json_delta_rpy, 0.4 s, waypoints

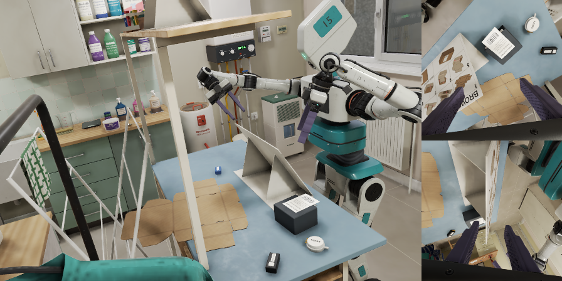R 514 -63 341, -33 66 -68, -89 2 45, 50. L 421 332 340, 33 -19 -92, 50 87 0, 110. Base. Camera 987 1294 773, -22 -91 -36, -95 28 -15

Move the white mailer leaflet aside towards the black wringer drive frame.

{"right": {"position": {"x": -0.6, "y": -1.9, "z": 2.0}, "rotation": {"roll": -0.1, "pitch": 0.0, "yaw": -0.4}}, "left": {"rotation": {"roll": 0.1, "pitch": 0.0, "yaw": 0.0}}, "base": {"forward": 6.3, "left": -0.3, "turn_left": 2.6}}
